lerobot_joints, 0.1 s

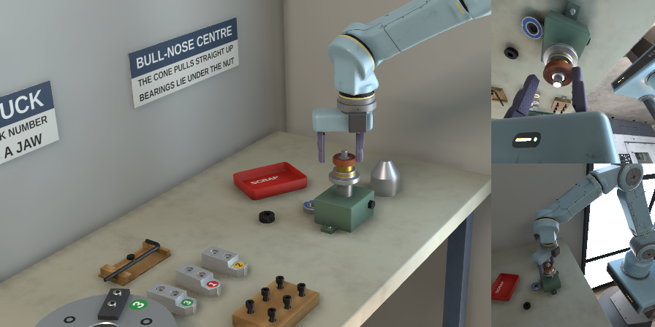R joints 15 22 15 99 -26 70 -140, 542 -33 132, 0 0 -100, -84 -54 0, 56. Torso joints 423. Camera -92 1119 680, 56 -73 -39, -80 -59 -5
{"j1.pos": 14.7, "j2.pos": 22.2, "j3.pos": 14.5, "j4.pos": 99.3, "j5.pos": -25.6, "j6.pos": 69.7, "j7.pos": -140.0, "grip.pos": 77, "t1.pos": 423.1}

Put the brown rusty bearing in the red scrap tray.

{"j1.pos": 14.6, "j2.pos": 22.3, "j3.pos": 14.5, "j4.pos": 99.3, "j5.pos": -25.6, "j6.pos": 69.5, "j7.pos": -139.8, "grip.pos": 22, "t1.pos": 423.0}
